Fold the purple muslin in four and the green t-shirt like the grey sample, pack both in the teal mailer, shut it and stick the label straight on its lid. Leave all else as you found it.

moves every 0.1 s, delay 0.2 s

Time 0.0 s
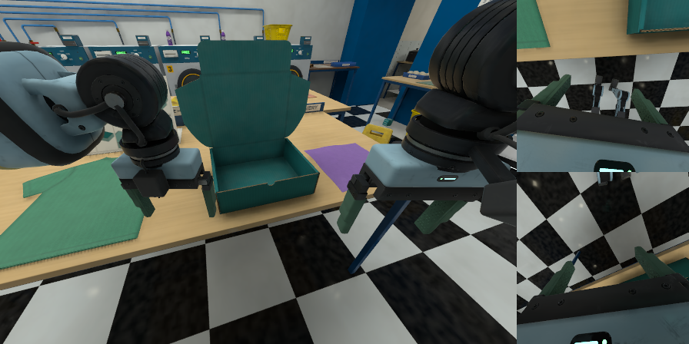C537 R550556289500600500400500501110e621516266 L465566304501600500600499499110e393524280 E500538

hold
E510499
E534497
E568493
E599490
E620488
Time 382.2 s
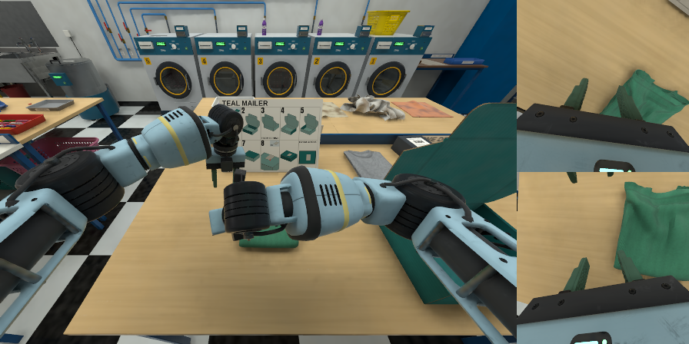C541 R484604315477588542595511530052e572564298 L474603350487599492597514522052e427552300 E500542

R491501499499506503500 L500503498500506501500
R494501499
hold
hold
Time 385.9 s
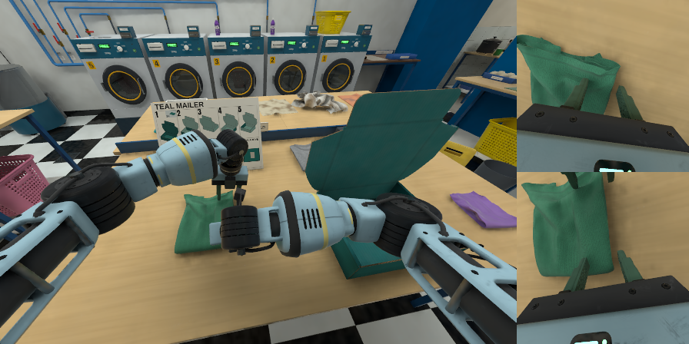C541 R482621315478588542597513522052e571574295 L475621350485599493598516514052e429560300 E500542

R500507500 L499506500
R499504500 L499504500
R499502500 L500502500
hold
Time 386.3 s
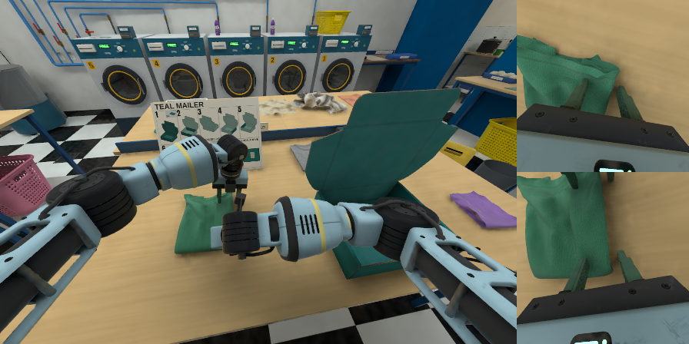C541 R482624316478588542597514522052e571576294 L475624350485599493598516514052e430562299 E500542

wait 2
L500501500
R499501500 L499501500
L499502500
R499501499 L498502500
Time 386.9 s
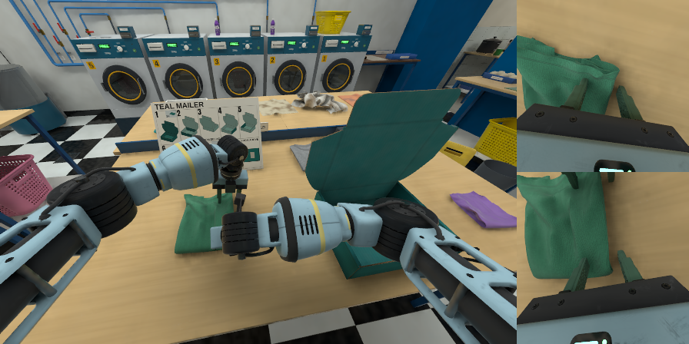C541 R482625316478588542597514522052e571576294 L475625350485599493598516514052e430562299 E500542

R498501499 L498502500
L498502500
R499501500
R499501500 L497502500
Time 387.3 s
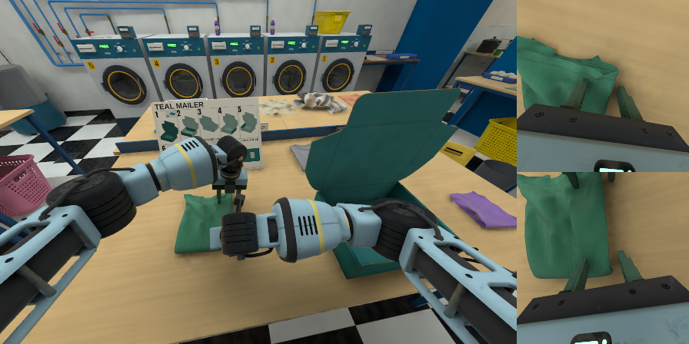C541 R481625315478588542597514522052e570577294 L474625350485599493598515514052e429563299 E500542

R498501500
hold
hold
R500501501
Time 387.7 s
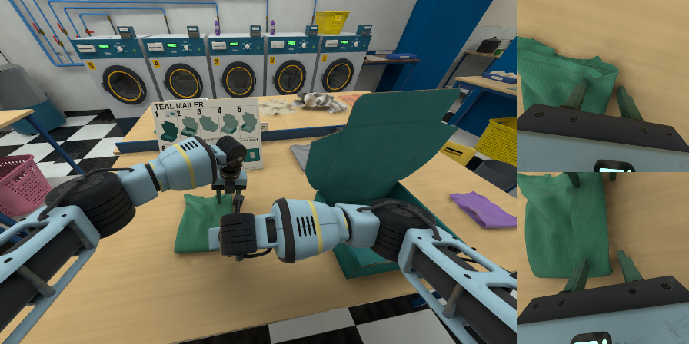C541 R481625315478588542597514522052e569577294 L474625350486599493598515514053e429563299 E500542

hold
R500501500500501499500 L498502499499500499500
L498502499500500497500
R499500500500501499495 L497502499500500498495
R498500500 L497501500
R498501500500500500494 L497501500499500501494
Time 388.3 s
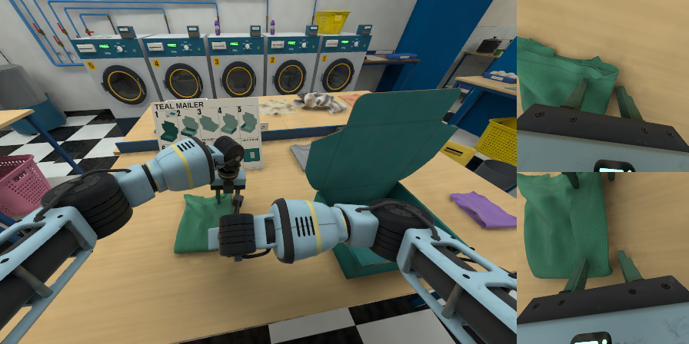C541 R481625315479588542597513521047e569577294 L474625350489599493598512514048e427563299 E500542

R497501500500499501500 L497501500
R497501500499499501495 L497501500500500502494
R497501500499499502500 L497501500
R497501500500499502494 L497501500500500502495
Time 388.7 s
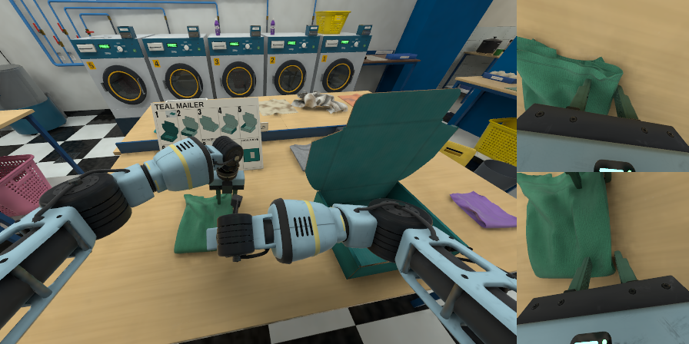C541 R480625315478588542597514522037e568577294 L473625349488599492598513514036e427563299 E500542

R497500499500499502500 L497501500499500502500
R497501499499499502495 L497501500499500502495
R497501500499498503500 L497501500500500503500
R497501500500498503494 L497501499500500503494
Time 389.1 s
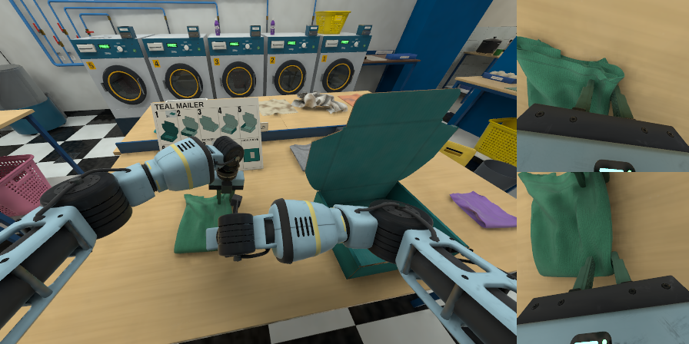C541 R479625315475588541596517523026e569577294 L471625349484598491598517514027e427563299 E500542

R497500500500498503500 L497501499500501504500
R497500500499498503495 L497501500499501504495
R497500499499499503500 L497501500499500504500
R497501499500499502494 L497501500499500503494
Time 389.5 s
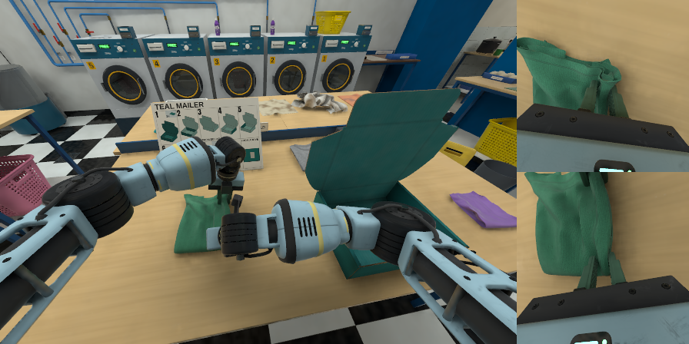C541 R477625315470587540594521525017e570578293 L470625349479597492597522513017e428562299 E500542

R496500499500499502500 L497500500500500503500
L497501500
hold
L499501500
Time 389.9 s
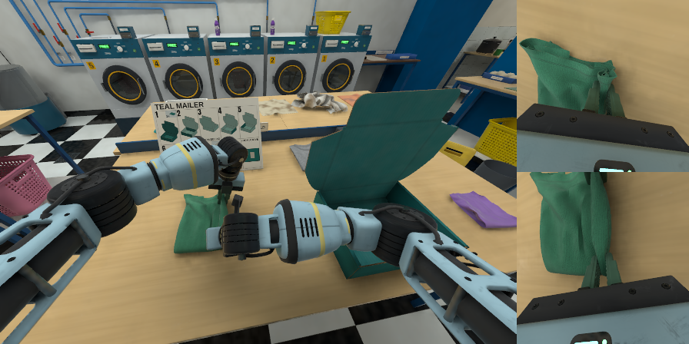C541 R476625314466586539593525526012e571579293 L469625349475596491596526513013e430562299 E500542

R499501500500500500494 L500501500500500500494
R499501500500500500494 L499501500500500500494
L499502500500500500495
L499502501500500500495
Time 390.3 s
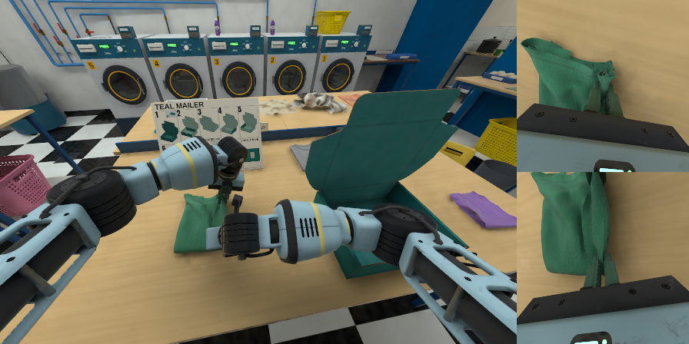C541 R476624314466585539593525526007e571579293 L469625349475596491596526513009e430562299 E500542

hold
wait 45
R500501500 L500502500
R499498499 L499499500
R499495499 L499495500
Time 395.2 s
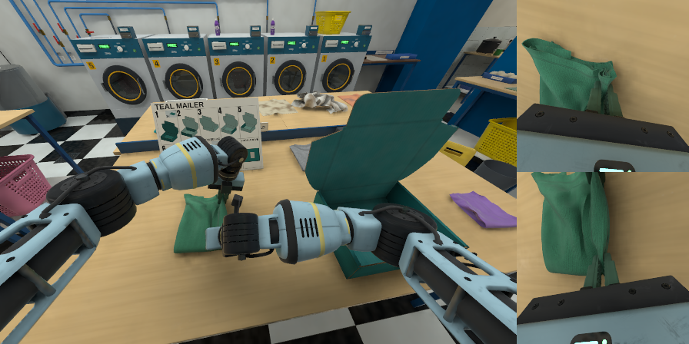C541 R476624314466585539593525526007e571579293 L469625349474596491595527513008e430561300 E500542

R498491500 L498492500
R497488500 L498489500
R497486499 L497487500
R497487499 L497487500
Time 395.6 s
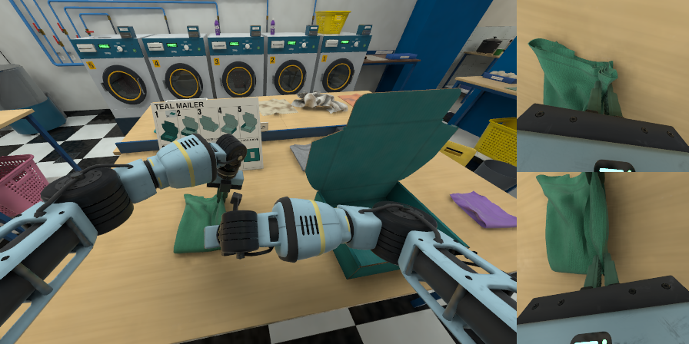C541 R475621314466586539593525526007e570578293 L468622349475596491596526513007e429560299 E500542

R498492500 L498492500
L500497500
hold
hold
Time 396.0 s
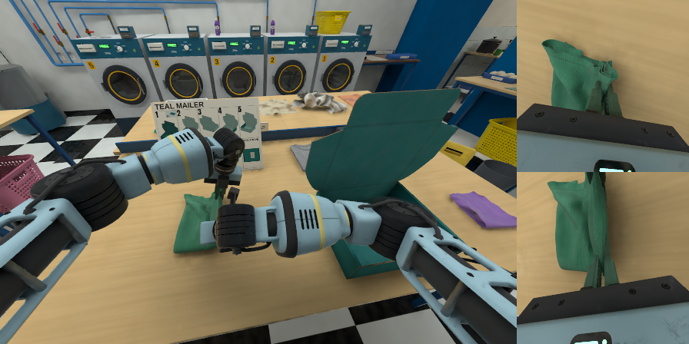C541 R474617314466586539593525526007e569576294 L467618349475596491596526513007e427558300 E500542

R498497499499500499500 L498496500500500499500
R496493499499500498500 L496492499500500498500
R495490499500501497500 L494490499500500498500
R494489498500501497500 L494489499499500497500
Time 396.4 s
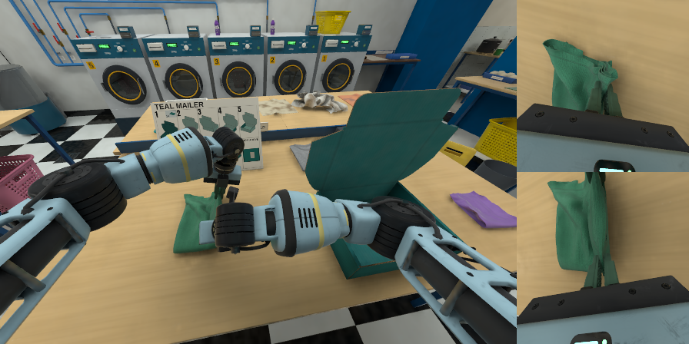C541 R474616314467586539594524526007e568576295 L467616348476597491596525513007e426558300 E500542

R493486498500502497500 L493486499499500496500
R492484497499502497500e484485504 L492484498500500496500
R491482497499502496500e481483504 L490482497500500495500
R490480496500502495500 L489480498500499494500
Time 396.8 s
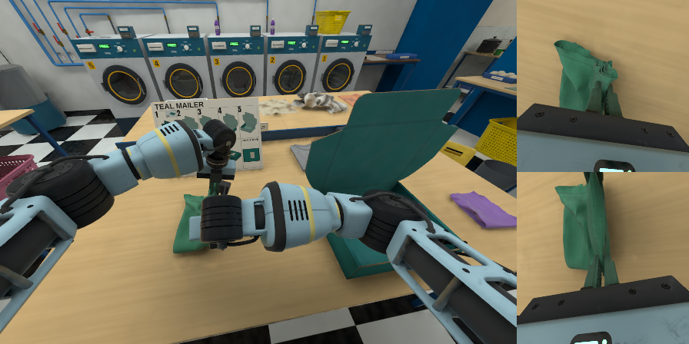C541 R471611313472588539595520524007e563572296 L464611348480598490597521513007e421556299 E500542

R489478495499502494500 L489478497499499494500
R489477495499502494500 L489477497499500494500
R489477495499502495500 L488476496499500495500
R489477494499502495500 L488476495499499496500e484487495
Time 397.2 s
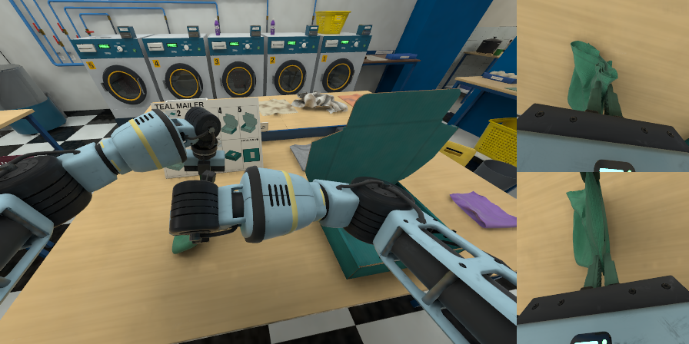C541 R466601312481590539597512520007e552563298 L459601346490599490598511514007e411552297 E500542

R489478493499502495500 L490477495499499496500e485484495
R490480493499502496500e482478499 L491479494498500496500e487485494
R492482493499501497500e486472499 L491482494498500496500e488486495
R493483494499501497500e488471499 L493483495499500497500e489485494
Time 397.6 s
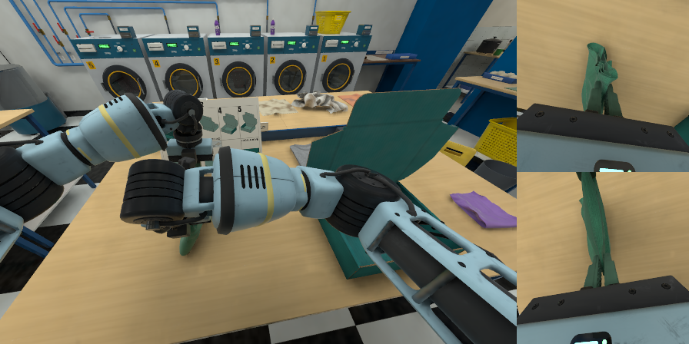C541 R462592309488592538598506518007e544557297 L455592344496599488599506514007e406547295 E500542

R494487494499501497500e489477498 L494486495499499498500e490488494
R495489494499501497500e490481497 L495488495499499498500
R496490495499501498500e492484497 L495490496499500498500
R496492496499501499500e493487497 L496492497500500498500
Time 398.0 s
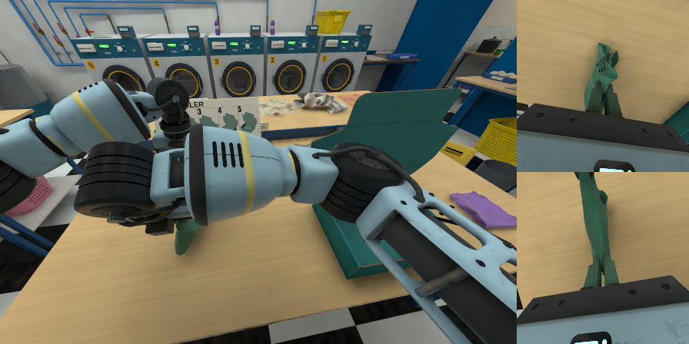C541 R459585307493592537599501516007e537544296 L451584341500599486599502515007e401540292 E500542

R498495498499500499500e495492498 L498495499
hold
hold
hold
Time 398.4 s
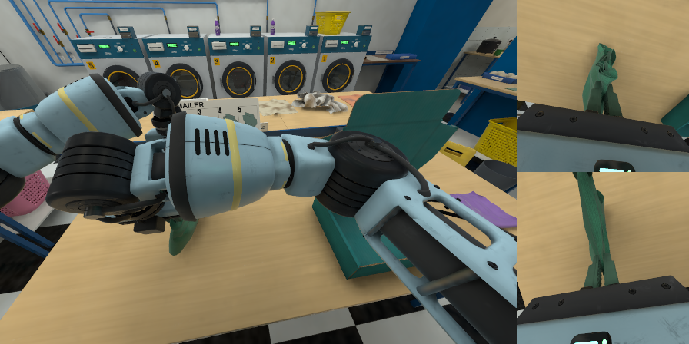C541 R458582306495593537599500515007e536541296 L450582341502599486599500515007e399540291 E500542

R500500499
L500500500
hold
hold
hold
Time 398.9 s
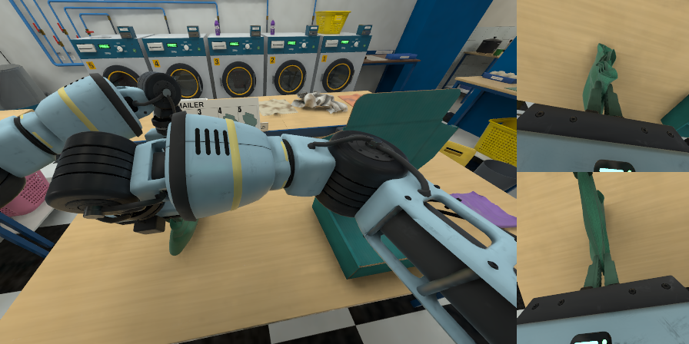C541 R458582306494593537599500516007e536541296 L450582341502599486599500515007e399540291 E500542

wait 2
R503498500500498500500 L501498500500498500500
R505495500500496499500 L501495499500496499500
R506494500500495499500 L501494498500494499500
R507494499500494499500 L501494498501494499500
R508494499501493499500 L502494498501493499500
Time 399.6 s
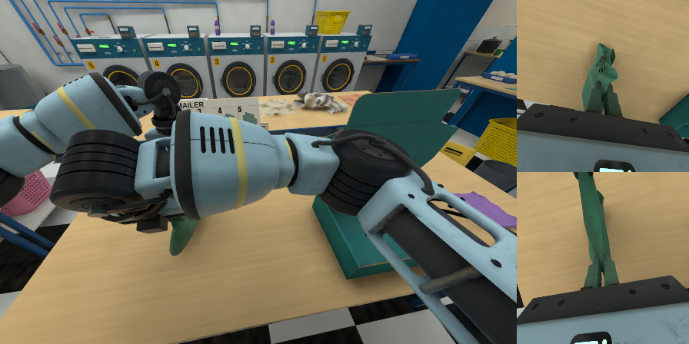C541 R459581306494593537598499518007e537540296 L450582340503599486598500518007e399540291 E500542

R509493500501493499500 L502493497500493499500
R511493500500492499500 L502493496500492499500
R513493500500491498500 L502492495501491498500
R514492499500490498500 L503492494501489498500
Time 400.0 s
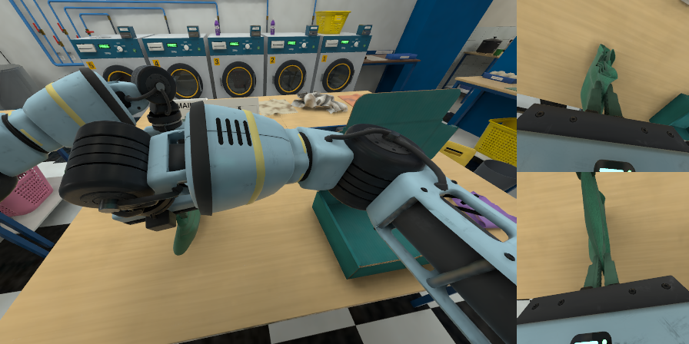C541 R462579306491593537596498528007e541539297 L451579339506599487596498528007e397539290 E500542

R516492499501489498500 L504491493500488498500
R518492500501487498500 L505492491501487498500
R521491499501485498500 L506492490502485498500
R523491499502484497500 L508491488502484497500
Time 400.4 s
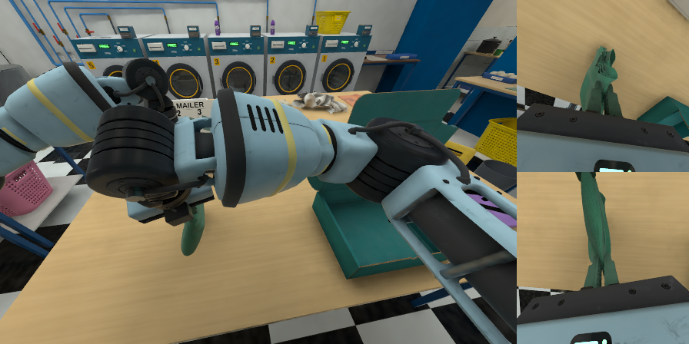C541 R469575305487592536589495545007e551537299 L453575336511599490589495545007e394538288 E500542

R525492499502483497500 L510491487502482497500
R526493499502482497500 L511492485502482497500
R528493500502482497500 L512493484502482497500
R529492501502482498500 L513492484502481498500
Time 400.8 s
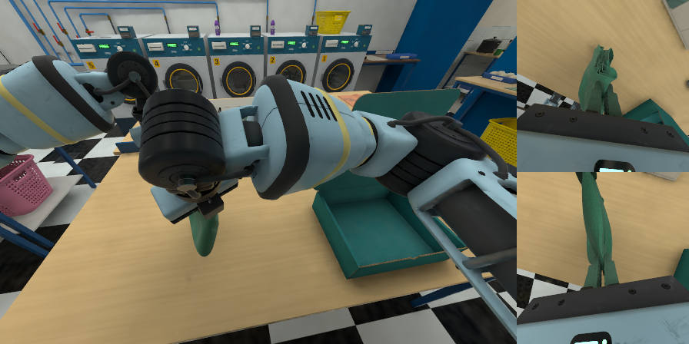C541 R478572305483592535578491562007e561536300 L456572331515599496577491563007e391537286 E500542

R528493501502482498500 L515493484502481498500
R528493502503482498500 L517493484503482498500
R527494502503483498500 L517494485503483498500e500492499
R525494502503484499500 L517494486502484498500e502490500
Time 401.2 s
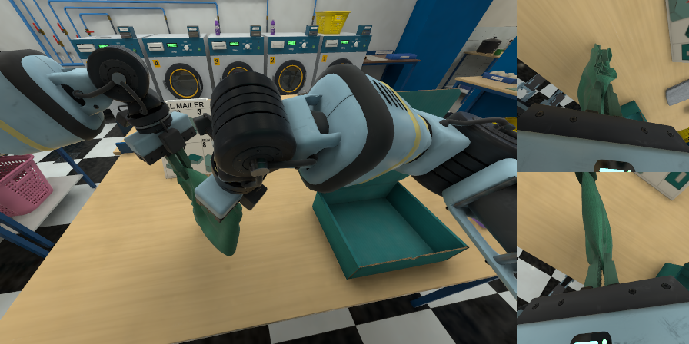C541 R490569305477592532557486581007e576537300 L461569324519598504557486581007e388536284 E500542

R523495502502484499500 L516495486502484498500
R520495503502485499500 L515495487503485499500
R518497503502487499500 L514497488502487499500
R516497503503489499500 L513497490502488499500
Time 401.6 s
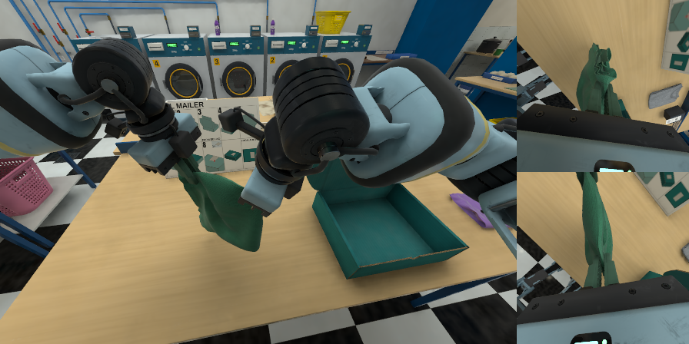C541 R501566305471591530535481592007e590538296 L469566318520597513535481592007e389532284 E500542

R514497503502490500500 L511497491502489500500
R512498503502491500500 L510497491502491500500
R511498503502491500500 L509498492502492499500
R509498503502492500500 L508498493501492499500
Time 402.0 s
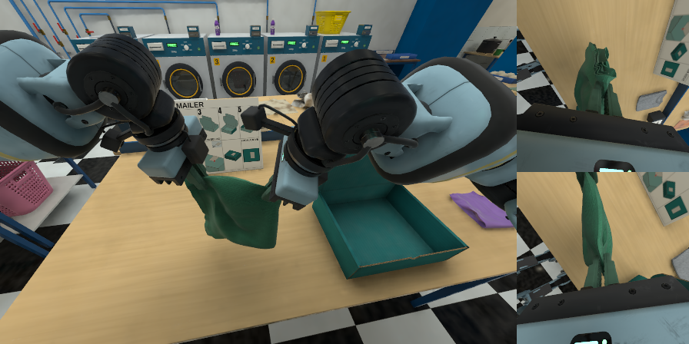C541 R508565307467590527518478596007e599540293 L474565313517597519517478596007e392529286 E500542

R508498503501493499500 L508498494501492500500
R507499502501494499500 L507499494501493500500
R506499502501494500500 L506499495501495500500
R504499501 L504499497501497500500
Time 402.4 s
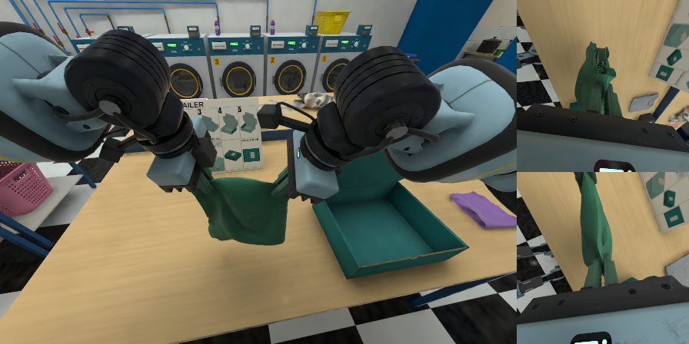C541 R513564308464590525506475597007e604542291 L478564310515596523506475597007e395527287 E500542

hold
hold
hold
hold
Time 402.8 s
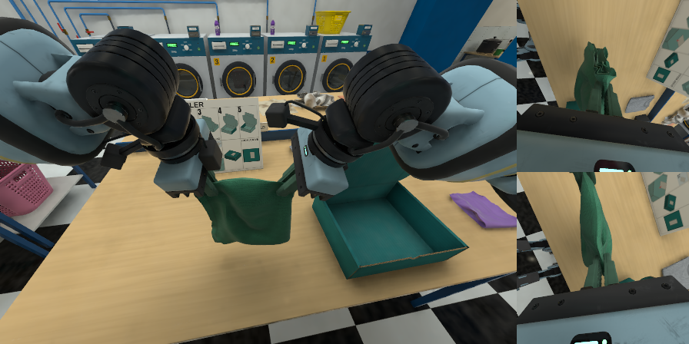C541 R514564308463590524501475597007e606543290 L480564309514596526501474597007e397526288 E500542

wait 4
B500499500
B499496501
B499492502
B499489502
B498486502
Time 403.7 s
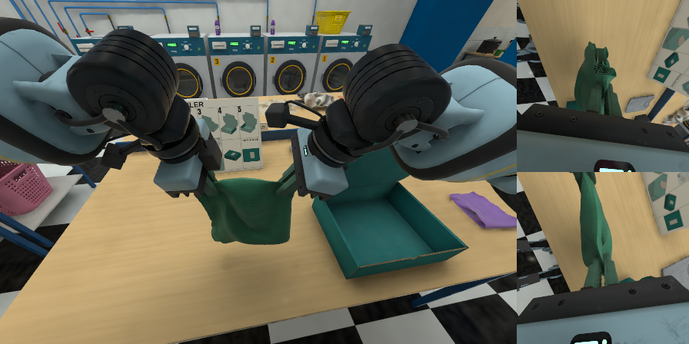C541 R514564308463590524501475597007e606542290 L480564309514596525501474597007e397526288 E500542

B498483503
B498481504
B497478505
B497475505
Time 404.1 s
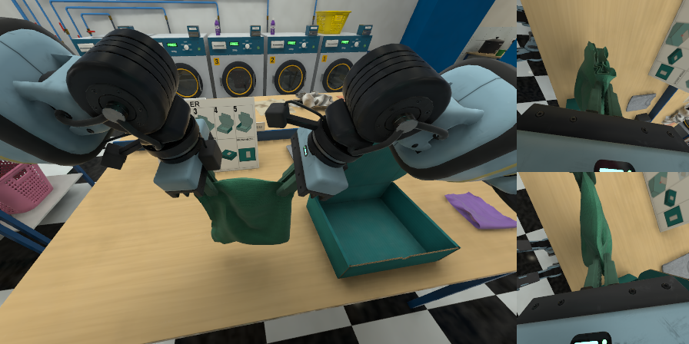C541 R514563308463590524501475597007e605542290 L480564309514596525501474597007e396526288 E500542

B496473506
B496471506
B496469506
B496466506
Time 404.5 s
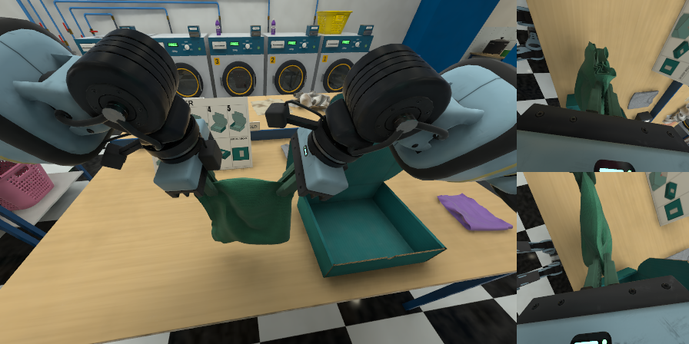C541 R514564308463590524501475597007e604542290 L480564309514596525501474597007e396526288 E500542

B496465507
B496464508
B495463508
B495462507
